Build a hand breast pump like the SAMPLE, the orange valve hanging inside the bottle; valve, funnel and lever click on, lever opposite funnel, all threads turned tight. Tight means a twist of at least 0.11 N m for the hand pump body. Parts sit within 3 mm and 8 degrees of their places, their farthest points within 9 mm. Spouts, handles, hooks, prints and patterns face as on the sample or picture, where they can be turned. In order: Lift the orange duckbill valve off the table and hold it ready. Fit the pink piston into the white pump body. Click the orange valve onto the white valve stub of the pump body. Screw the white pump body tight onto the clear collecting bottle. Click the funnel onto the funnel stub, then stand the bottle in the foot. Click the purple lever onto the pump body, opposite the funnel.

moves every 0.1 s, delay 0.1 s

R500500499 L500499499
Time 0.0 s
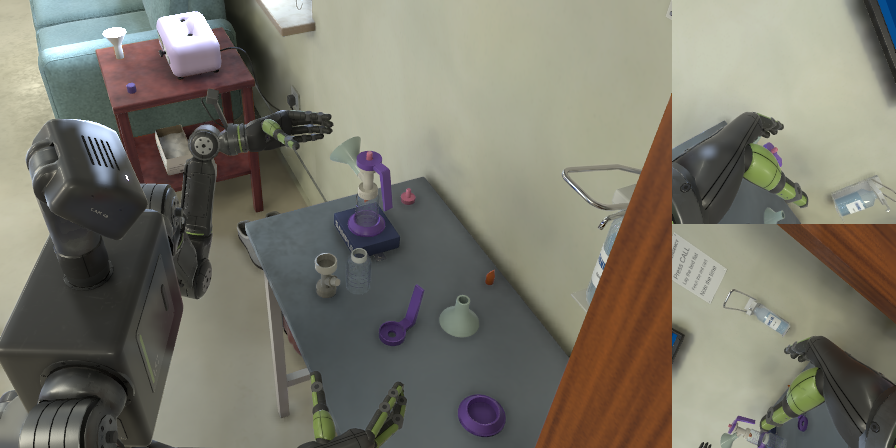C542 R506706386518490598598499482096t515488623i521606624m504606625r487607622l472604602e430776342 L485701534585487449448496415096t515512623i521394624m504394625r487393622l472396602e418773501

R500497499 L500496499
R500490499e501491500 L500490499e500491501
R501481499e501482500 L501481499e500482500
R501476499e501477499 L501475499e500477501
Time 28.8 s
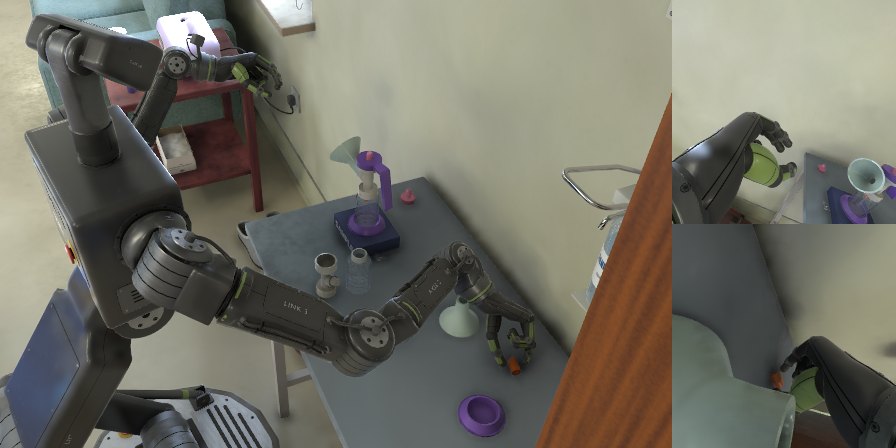C542 R584771444508571430599500511016t515525624i515569625m507544574r490540566l479539560e508723417 L461711594577550460445520419022t515472625i524435625m506435625r490460566l478461560e372750559

R499500499t500501500i500499500
R500502499500499500500t501507499i501494499m500500499r500500498l500500499
R500503498t500504500i500496500m499500500r500500499
R499502498500499500500r500499500
R499500498500499500500t499501501i499498501r500500501
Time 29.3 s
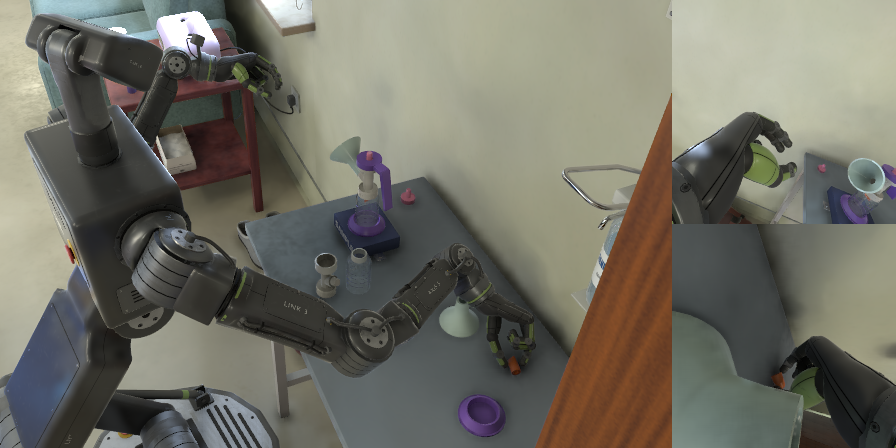C542 R584772444508571430599500512010t516529624i516565625m506544574r490540565l478539559e508723417 L461711594577550460445520419022t515472625i524435625m506435625r490460566l478461560e372750559

R499499499t500502500i500497500l501500501
Rt500503500i500495500
Rt500504500i500495500
Ri500495500
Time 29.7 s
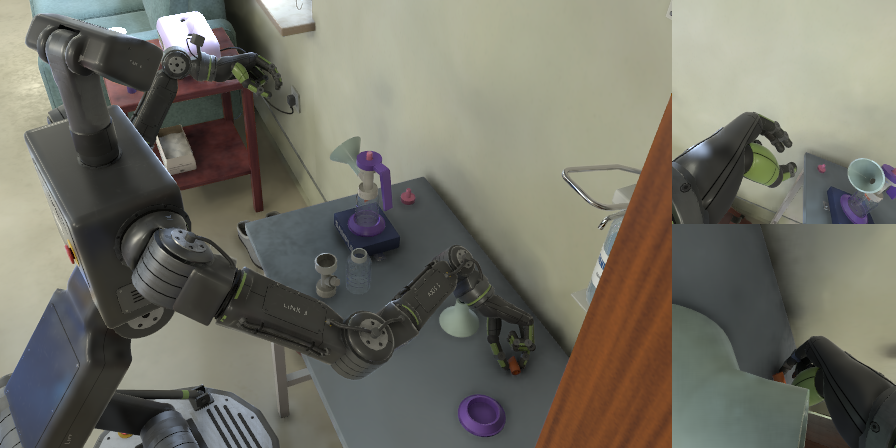C542 R584772444509571430599500512007t515531624i516562625m506543574r490540566l479539560e508723416 L461711594577550460445520419022t515472625i524435625m506435625r490460566l478461560e372750559

Rt501504499i501495498r500500499l500500499
Rt501510497i502489496m500500497r500500497l500500498
R499496499t502517494i503484493l500500497 L499498501500499501500
R499488500i502485494m501500497r500500497 L497496505500497503500
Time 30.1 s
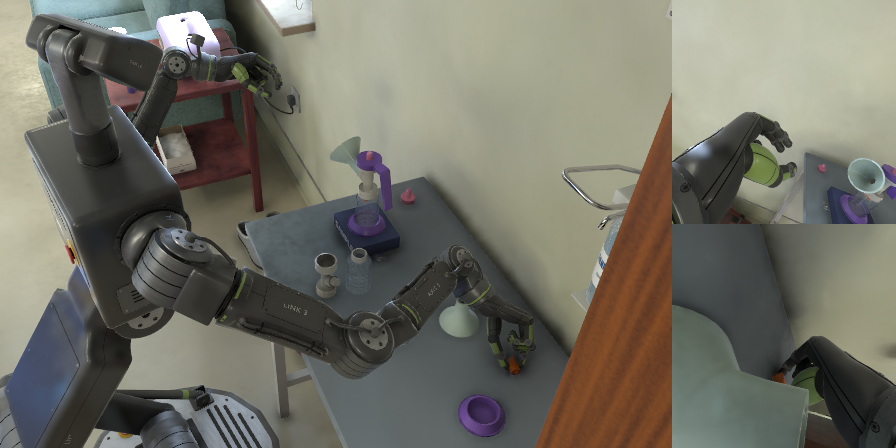C542 R584772444509571430599500512005t515531624i516560625m506544574r490540565l479539559e508723416 L461711594577550460445520419022t515472625i524435625m506435625r490460566l478461560e372750559

R499477500502500500500t501517494i502484494m501500497r500500497l501501497e505489493 L495493510500495504500
R497466500506499502500m500500497r500500497 L494491514500495505500
R493459501511498504500m500500497r500500497l501501498 L494492513500495505500
R486456505516497505500m500500497r500500497l500500498 L496495508500496504500
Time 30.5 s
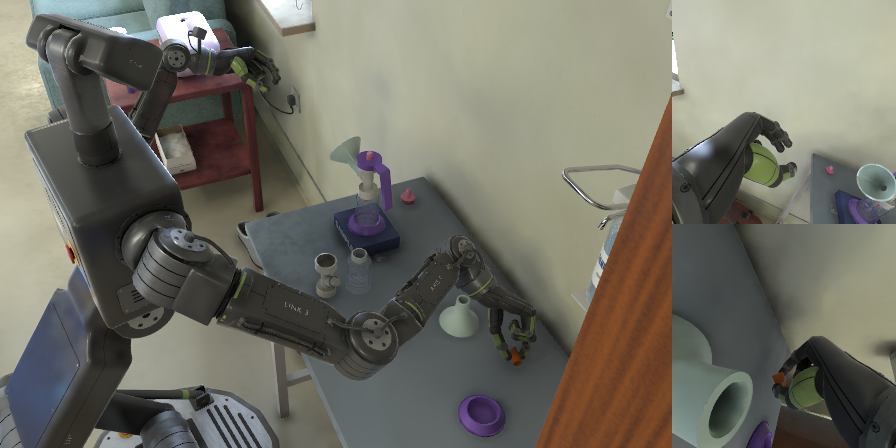C542 R584763444509574433599500513004t515533624i516560625m507544569r490540561l479540555e509719412 L459709598576555464449516416022t515472625i524435625m506435625r490460566l478461560e372747563

R480455507518497506500 L498497503500497502500
R477456508518498506500m500500497r500501497l500500498
R476458510518498506500
R475459511518497506500t502516495m500500497l500501498e500488485
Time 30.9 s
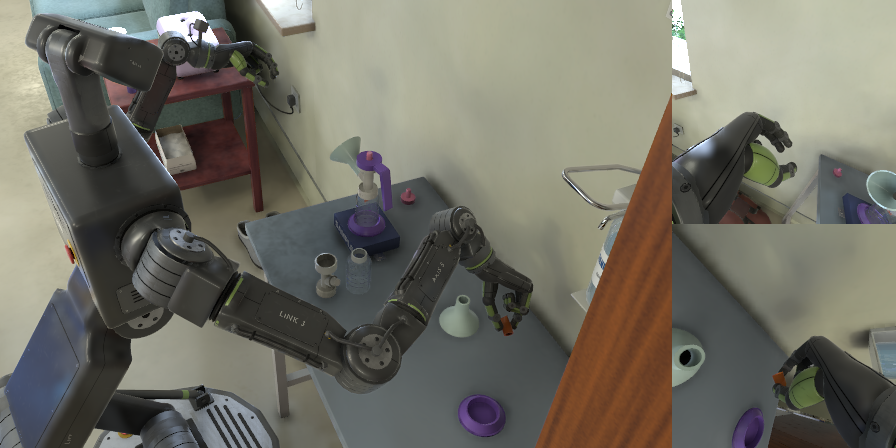C542 R577747447506587451598504518004t515533624i516560625m507544567r490540559l479540553e509714402 L458708601575557468452514413022t515472625i524435625m506435625r490460566l478461560e372745566

R475461510518497506500
R477465509519497506500m500501498r499501499l500501499
R481472507518498506500
R488482504517498506500
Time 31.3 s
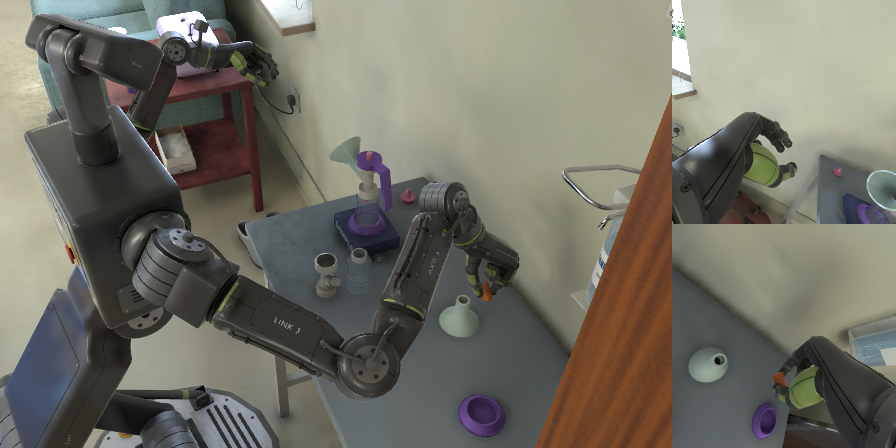C542 R565729454499598480597506525004t515533624i516560625m507544563r490541557l478541551e509710395 L458708601575557468452514413022t515472625i524435625m506435625r490460566l478461560e372745566

R494491501513498504500r500502499l500501500
R498496500
hold
R499499500
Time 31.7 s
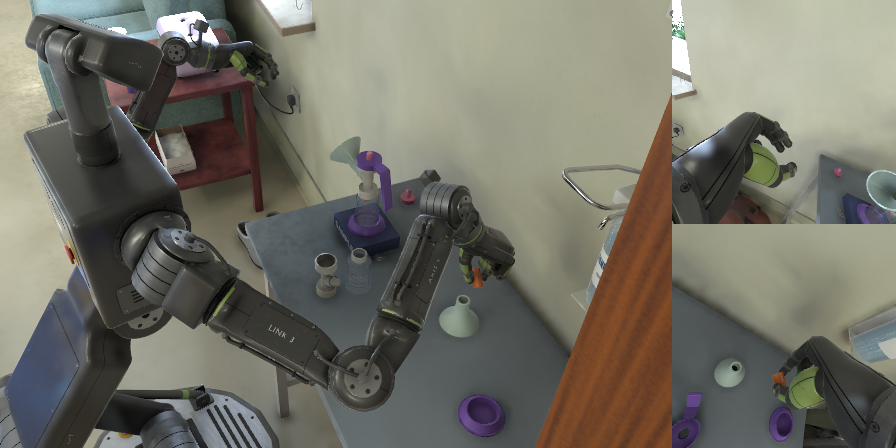C542 R562724455494600497596507528005t515533624i516560625m507545563r490543556l478542551e507710391 L458708600575557468452514413022t515472625i524435625m506435625r490460566l478461560e372745566

hold
hold
hold
L498498498
hold
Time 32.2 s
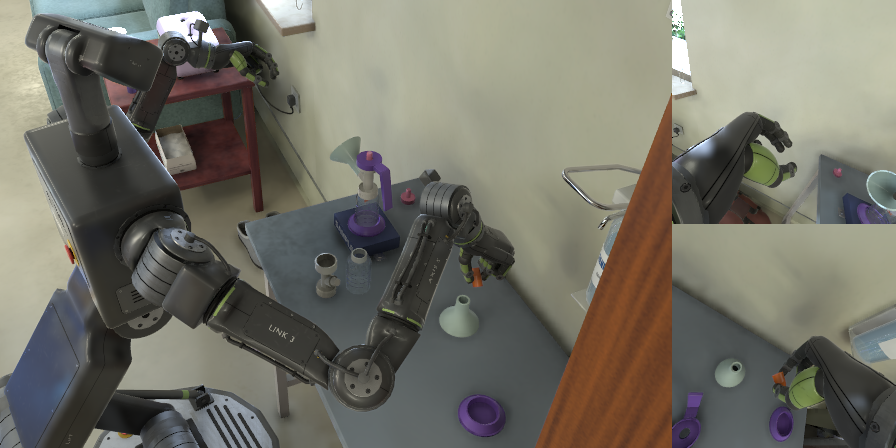C542 R562724456494600497596507528005t515533624i516560625m507545563r490543556l478542551e507710391 L458708601575557468452514413022t515472625i524435625m506435625r490460566l478461560e372745566

L498498499
hold
hold
hold
B500499492
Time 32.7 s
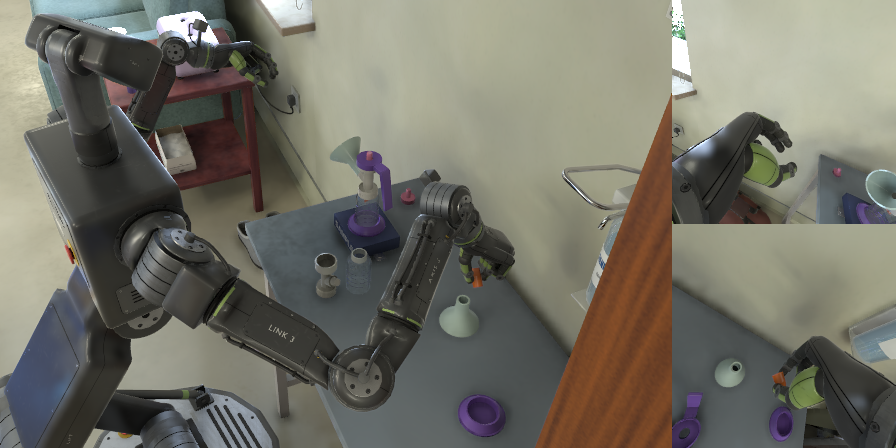C542 R562724455494600497596507528005t515533624i516560625m507545563r490543556l478542551e507710391 L458708600575557468452514413022t515472625i524435625m506435625r490460566l478461560e371745566

B499498478
B498497461
R499499498501500500500 B497496448
B497494438
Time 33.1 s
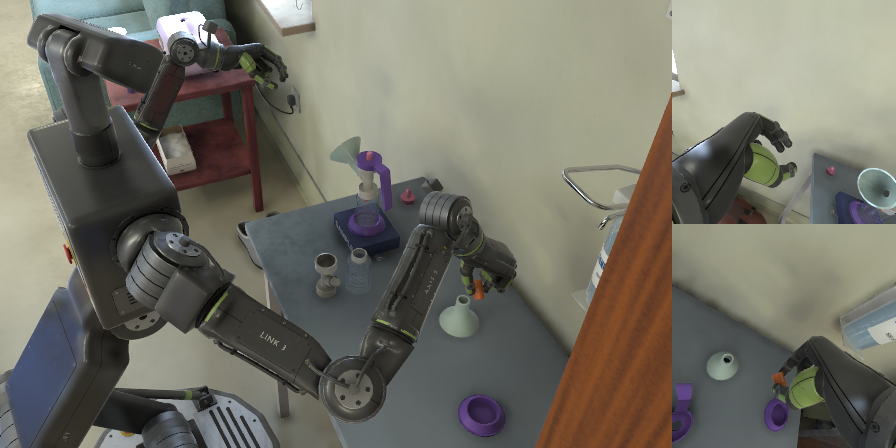C542 R561724445494600497597507522005t515533624i516560625m507545563r490543556l478542551e503710384 L466708596573557463447514416022t515472625i524435625m506435625r490460566l478461560e378745567

B497494433
B497494431
B497495436
B498495445
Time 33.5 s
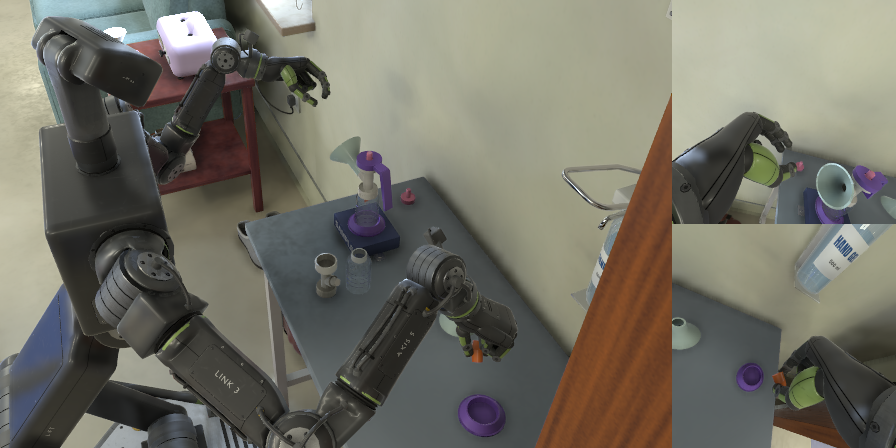C542 R555725410493600499600507503005t515533624i516560625m507545563r490543556l478542551e485710362 L491708577565557449431514429022t515472625i524435625m506435625r490460566l478461560e399745566

B498496457
B499498472
B499499488
hold
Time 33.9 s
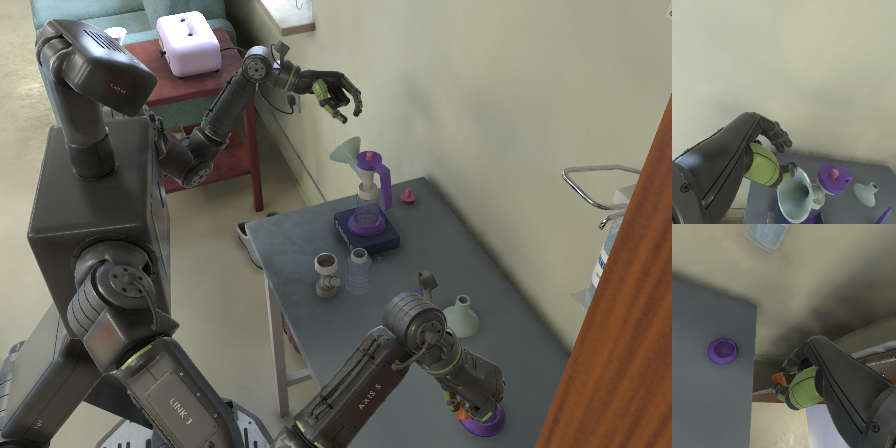C542 R547725389493600500599507490005t515533624i516560625m507545563r490543556l478542551e471710350 L505708562558557442423514438022t515472625i524435625m506435625r490460566l478461560e413745563

hold
hold
hold
hold
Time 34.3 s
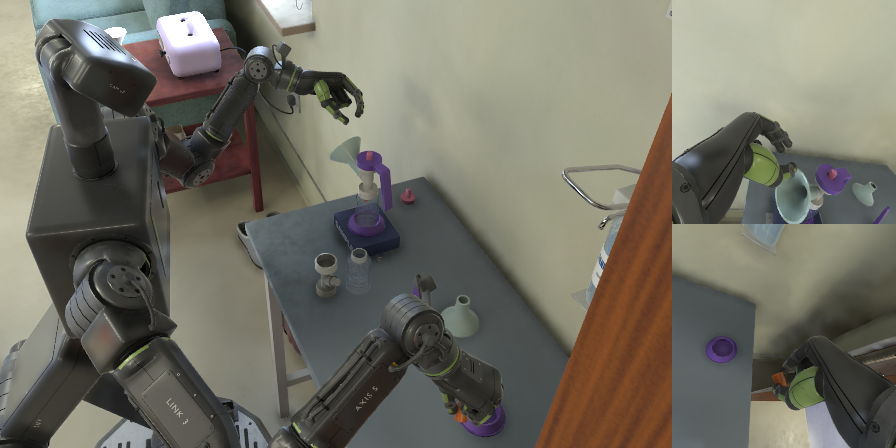C542 R546724388493600500599507489005t515533624i516560625m507545563r490543556l478542551e471710350 L506708562557557441422514439022t515472625i524435625m506435625r490460566l478461560e413745563

R499500499509502502500
R498501500518505504500 L499500500
R497503501523506505500 L502502502503503502500
R496504502525507505500 L506505505505506503500
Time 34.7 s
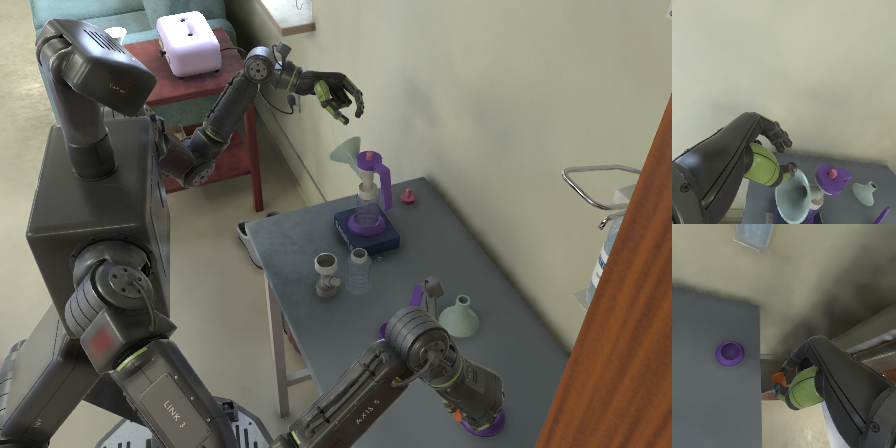C542 R546725389490598518598513486005t515533624i516560625m507545563r490543556l478542551e469711349 L506708562556558441422514439022t515472625i524435625m506435625r490460566l478461560e413745563

R495506504525507505500 L512511508507508504500
R495507507525507506500 L516517510508509505500
R494509509525507506500 L520523512508509505500
R493510511526506505500 L523526513508509505500
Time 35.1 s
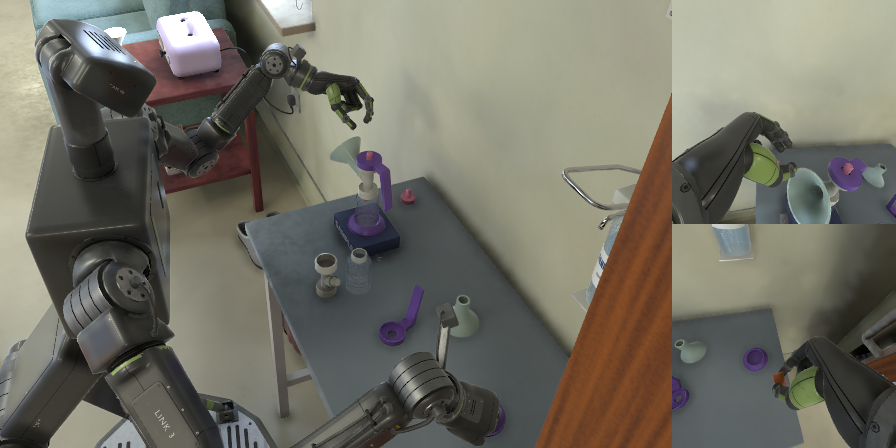C542 R544727392486583554595527483005t515533624i516560625m507545563r490543556l478542551e464716347 L512715565545568441414514451022t515472625i524435625m506435625r490460566l478461560e416740567

R492511511526506505500 L524528512508508505500
R492512512526507506500 L524529511508508504500
R492512513525507506500 L525530509508508504500
R492512514525507505500 L525531507507507504500
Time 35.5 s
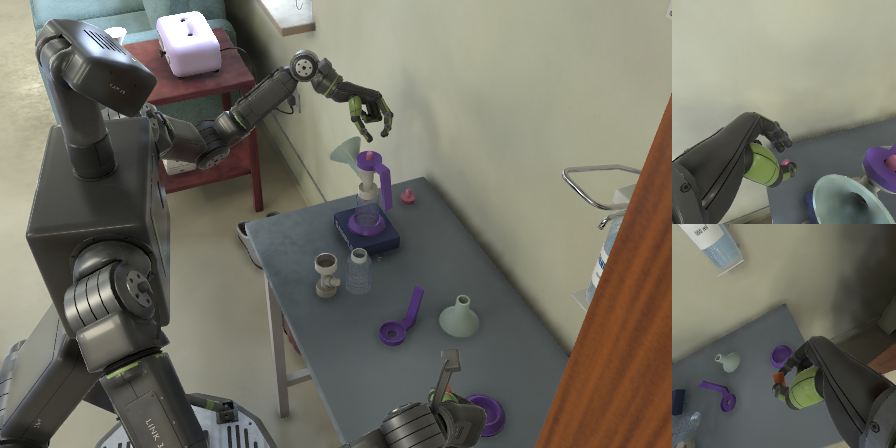C542 R541732399487555583591540487005t515533624i516560625m507545563r490543556l478542551e457725347 L523728570532577445407513465022t515472625i524435625m506435625r490460566l478461560e423736569

R491513514526507505500 L524531506507507504500
R491513514526506506500 L523531505508508504500
R492512513525506506500 L523531503508508504500
R493511512525507505500 L522532501508508504500
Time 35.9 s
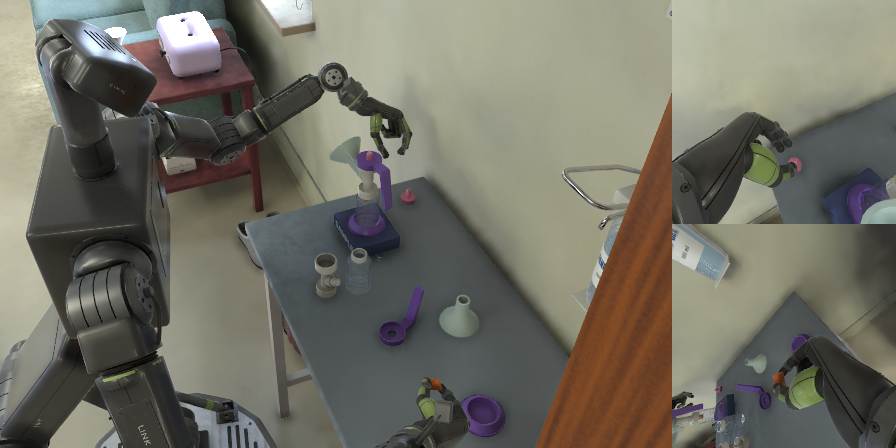C542 R538736405492523597586550495005t515533624i516560625m507545563r490543556l478542551e448738353 L532740573521583449403510476022t515472625i524435625m506435625r490460566l478461560e433732568

R493511512525507505500 L520530499509509505500
R493510511526507506500 L517528497509509505500
R493509510526507506500 L511522496508508504500
R494507508525506505500 L506516496507506503500
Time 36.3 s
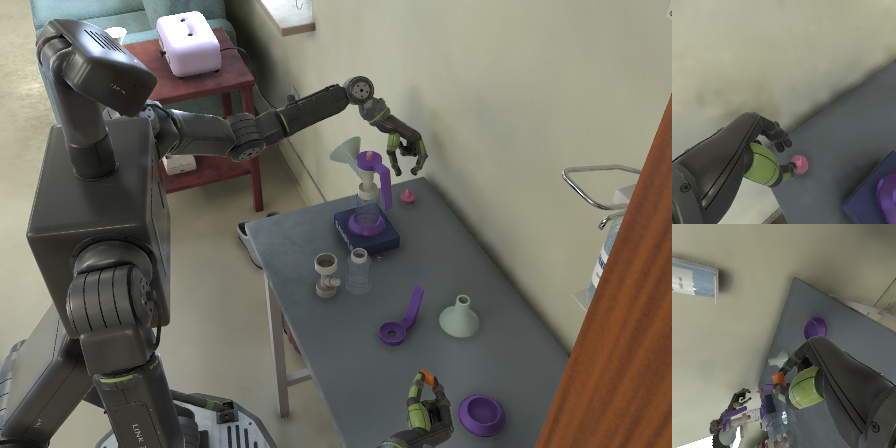C542 R536739411504480598581558509005t515533624i516560625m507545563r490543556l478542551e439750363 L542756573506591459400504492022t515472625i524435625m506435625r490460566l478461560e445726564

R496505506523506504500 L503508497505504502500
R497504504520505504500 L500503498
R498502502512503503500
R499499501 L499499499500500500500
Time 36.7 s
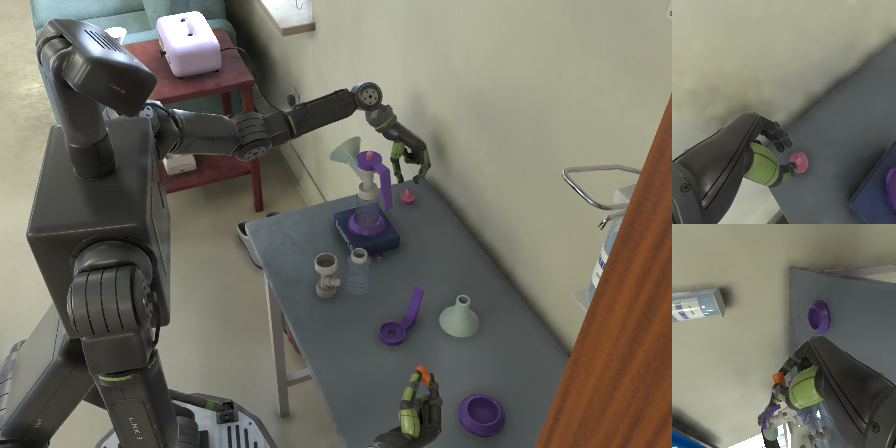C542 R535741413513451586579558521005t515533624i516560625m507545563r490543556l478542551e433757375 L543760572502593464400501498022t515472625i524435625m506435625r490460566l478461560e449724562

hold
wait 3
R499499500
hold
R499499500 L499499500
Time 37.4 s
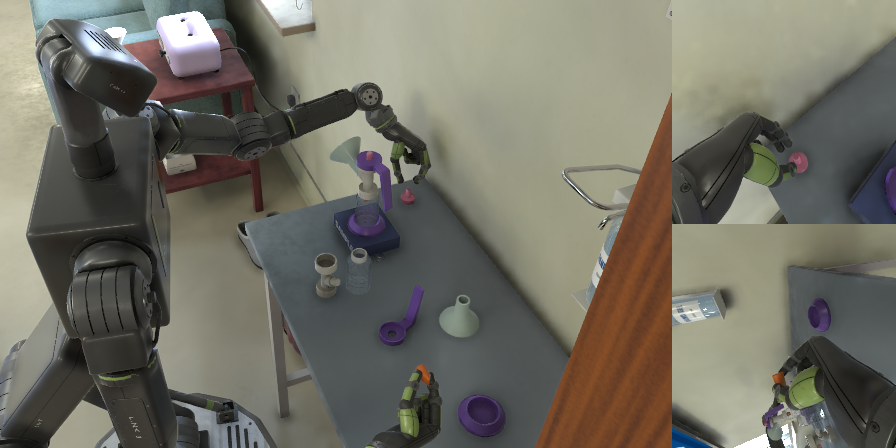C542 R535741413514450585578558521005t515533624i516560625m507545563r490543556l478542551e432758376 L543760571502593464400501498022t515472625i524435625m506435625r490460566l478461560e449724561

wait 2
R499499500 L499505496
L499512494t500496499i500503500m500503500
L499514493t500494499i500501500m500501500r500500499
L499512494t500494500i500503501m500504501
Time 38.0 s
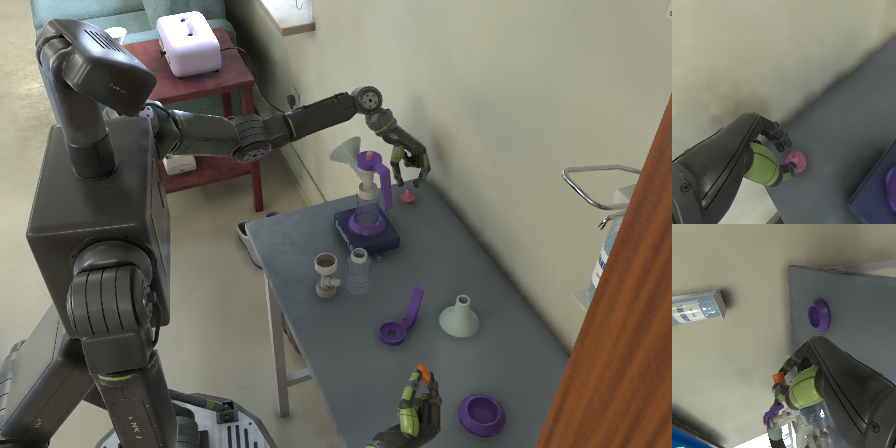C542 R535741413514450586578558521005t515533624i516560625m507545563r490543556l478542551e432758377 L543762571502593464400501498022t515472625i524435625m506435625r490460566l478461560e449725561

L499507496i500504500m500504500
Lt500497500i500505500m500505500
Lt500495500i500506500m500506500
L499499500i500505500m500505500
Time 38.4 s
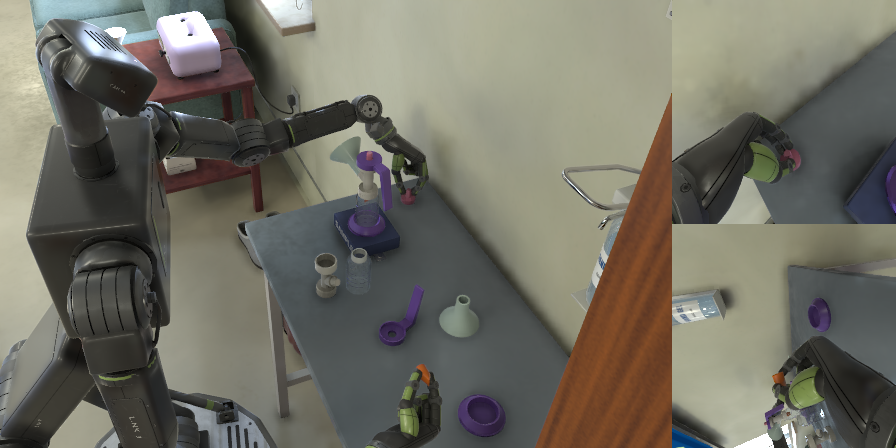C542 R535741413514450586578558521005t515533624i516560625m507545563r490543556l478542551e432758377 L543766569502593464400501497011t515466625i524439625m506439625r490460566l478461560e448727560

Lt500501500i500506500m500505500
Lt500496498i499502499m500502499
Rt502517494i502485495 L499498499t501490496i499503498m499503498r500499498l501500498
L499490499t501484495i498504498m499504497r500500497
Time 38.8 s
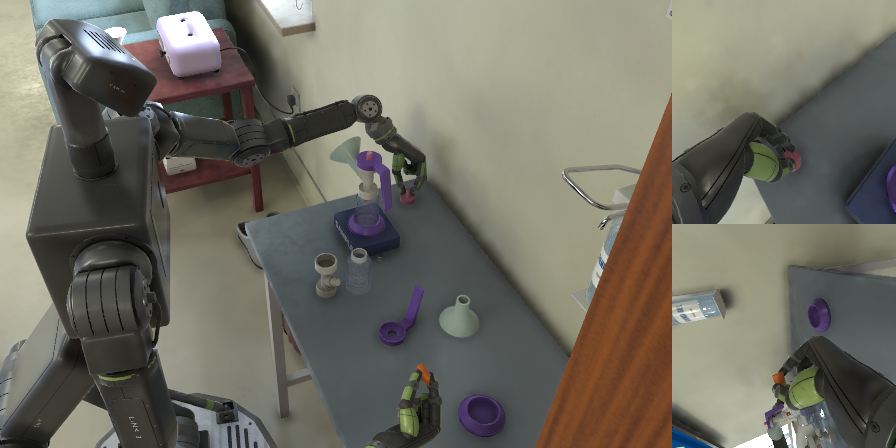C542 R535741413514450586578558521005t515533624i516560625m507545563r490543556l478542551e432758377 L543766569502593464400501498006t515466625i524444626m507444626r490460566l478461560e448727560

L499478499t501486496i499505498r500500497l501500497
L499464498500501500500t501488496i499506498m500506497r500500497
L498453495500503500500i499507497r500500497l501500498
Rt502516495i503483494 L496448491500505500500r500500497l500500498
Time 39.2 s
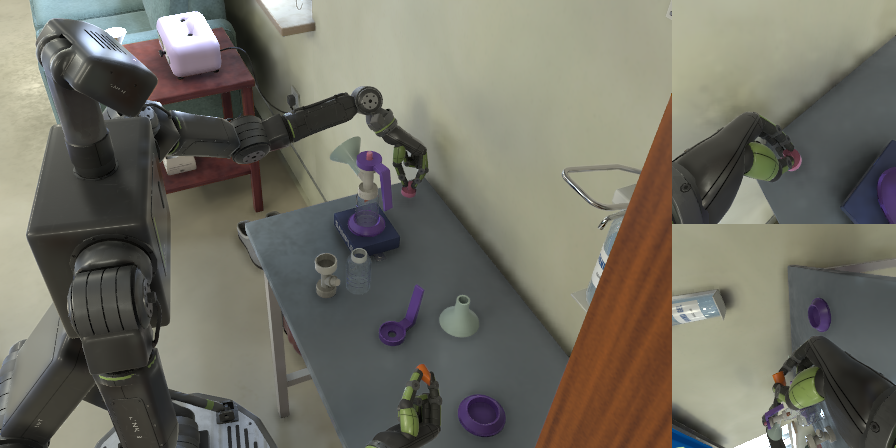C542 R535741413514450586578558521004t515534624i515561625m507545563r490543556l478542551e432758377 L543758568502593464400501498004t515462624i524443626m506443626r490460562l479460557e448725561

L494447487500505500500r500500497l500500498
L492447483499505500500
L490447480499505500500i498506498r500499497l500499498
L489450477500505500500
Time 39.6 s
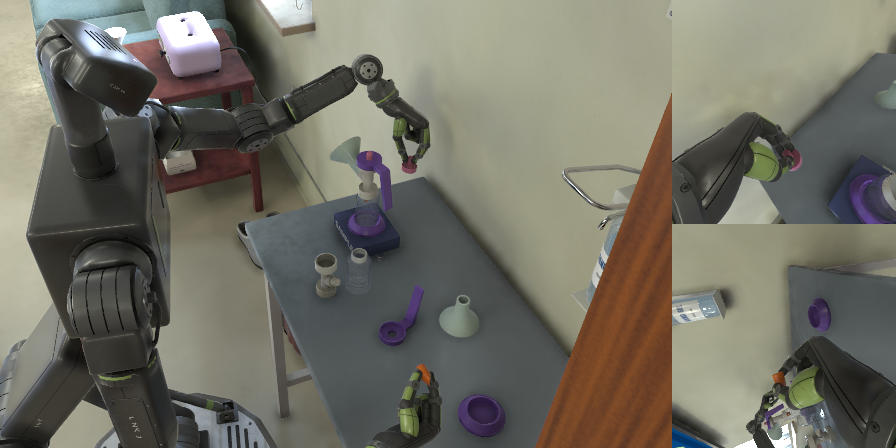C542 R535741413514450586578558521004t515533624i516560625m507545563r490543556l478542551e432758377 L541736563499593464400501505004t515462624i524443625m506443625r490460559l479460554e450720564

L487452474500505500500
L485455470500506500500t501490497r500499499l500499498
L483458467499506500500
L480462464499506500500
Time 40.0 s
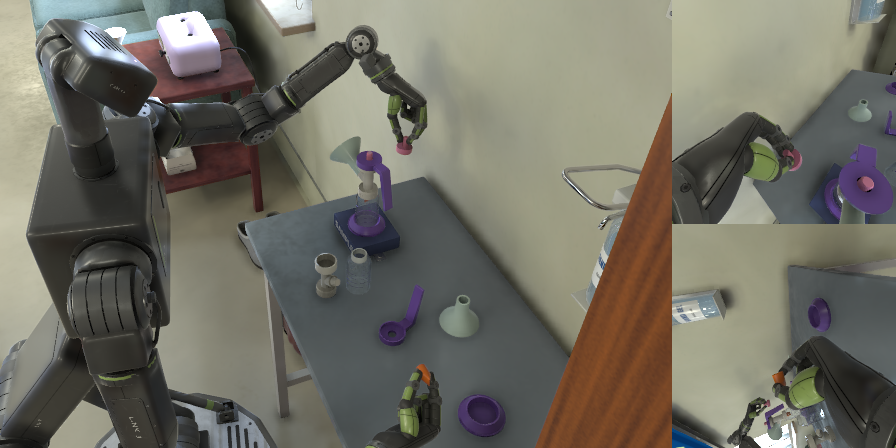C542 R535741413514450586578558521004t515533624i516560625m507545563r490543556l478542551e432758377 L536718554497593464401502511004t515462624i524443625m506443626r490459557l478459552e452715564

L477468462500506500500r499499499
L473477458500506500500e501498500
L471486456499506501500e493497509
L470498456499507501500e490501510
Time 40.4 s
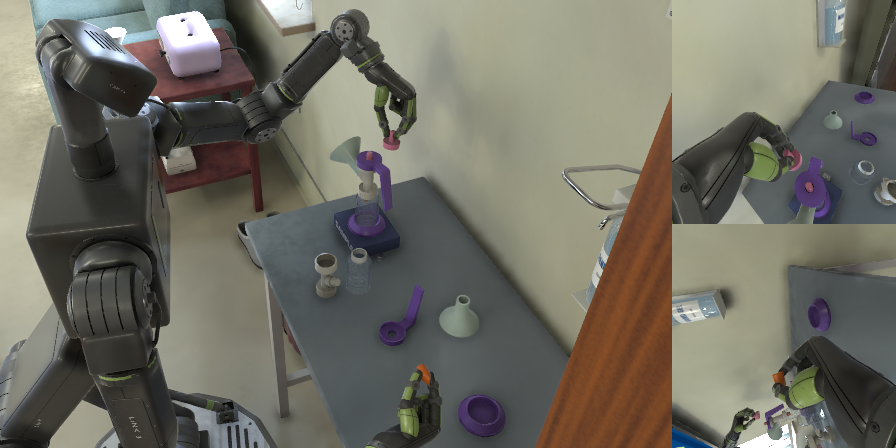C542 R535741413514450585578558521004t515533624i516560625m507545563r490543556l478542551e432758377 L526702536494593465402502521004t515462624i524443625m506443625r490458556l478458551e454713563

L469508457499507500500
L469519459499506500500
L471526461500506501500
L473531465500506501500
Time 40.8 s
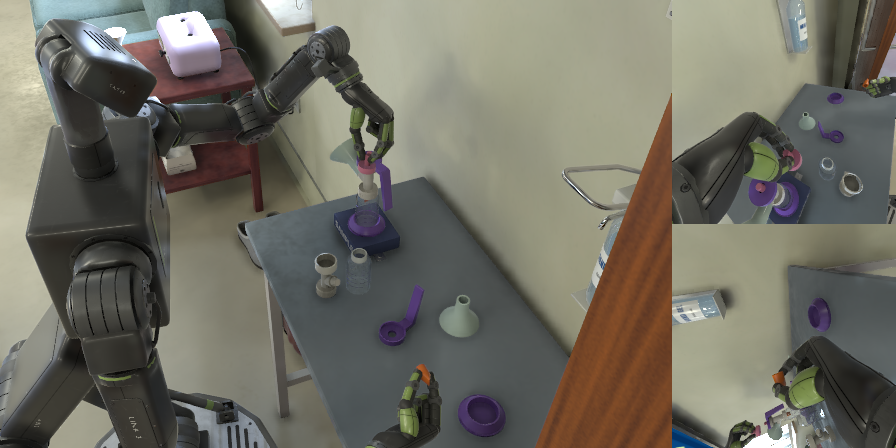C542 R535741413514450585578558521004t515533624i516560625m507545563r490543556l478542551e432758377 L513705517491593465405502530004t515462624i524443625m506443625r490458556l478458551e450717565

L474535468499506500500
L475539472499506500500
L477542475500506500500
L480542478500507500500
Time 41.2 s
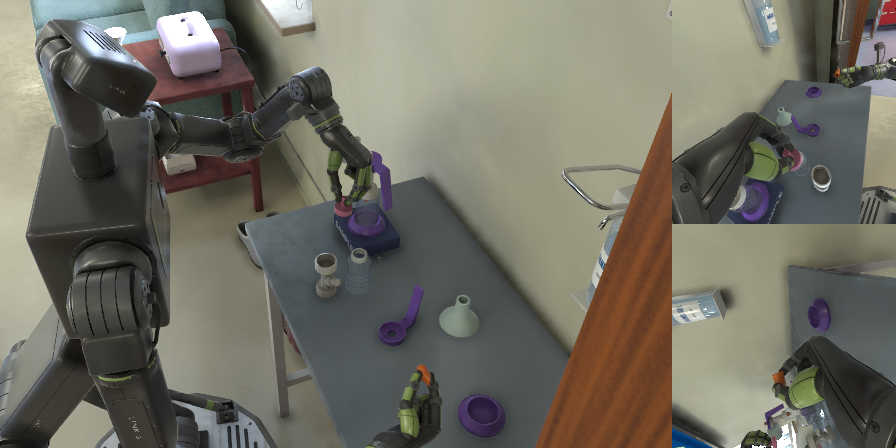C542 R535741413514450585578558521004t515533624i516560625m507545563r490543556l478542551e432758377 L502720503488593466408502538004t515462624i524443625m506443625r490458556l478458551e443729563

L483540482500507500500
L488532488500506500500
L493523494500505500500
L497511498
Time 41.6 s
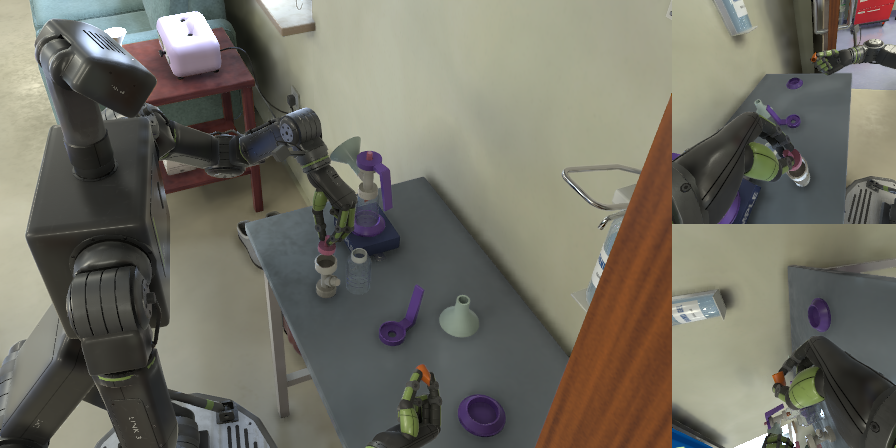C542 R535741413514450585578558521004t515533624i516560625m507545563r490543556l478542551e432758377 L495738495484594468412501547004t515462624i524443625m506443625r490458556l478458551e434738561

hold
hold
L499499501
L498501501502500497500
L497504501503500494500
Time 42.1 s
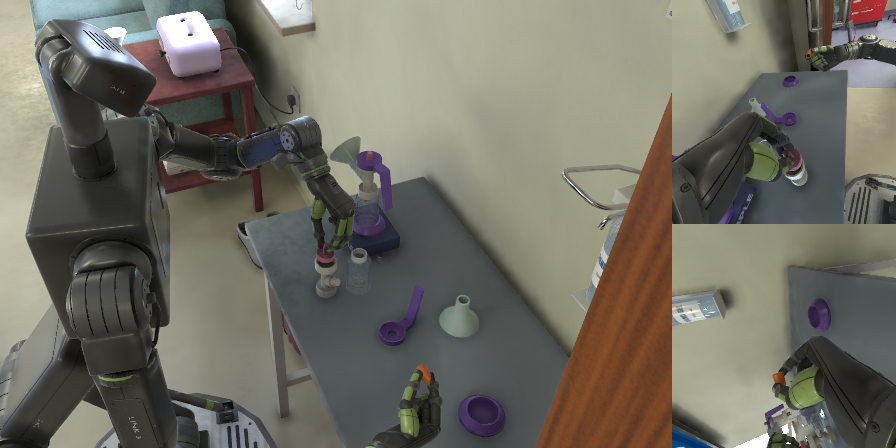C542 R535741413514450585578558521004t515533624i516560625m507545563r490543556l478542551e432758377 L494741494484594469413501549004t515462624i524443625m506443625r490458556l478458551e432739561

L497504500503500493500
L498504500503500493500
L498504500503500494500
L498504501
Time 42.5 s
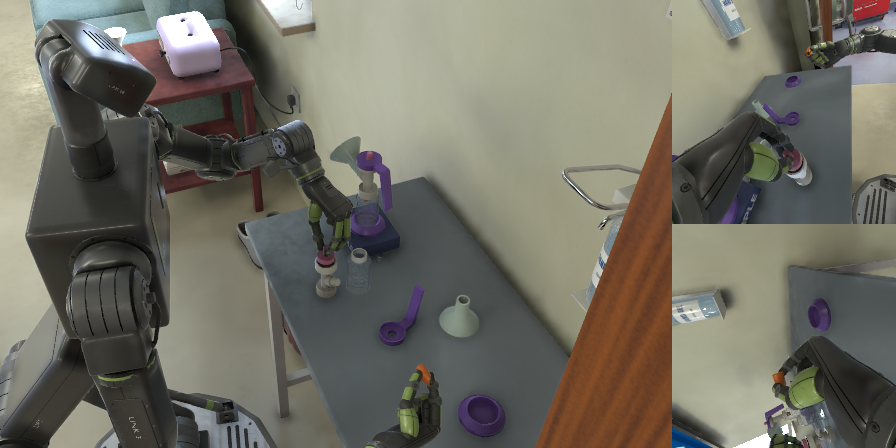C542 R535741413514450585578558521004t515533624i516560625m507545563r490543556l478542551e432758377 L494743495492596473413507549004t515462624i524443625m506443625r490458556l478458551e429740562

L498505501
L499505500
L499504500
L499506500t500490496m499507496r500499500
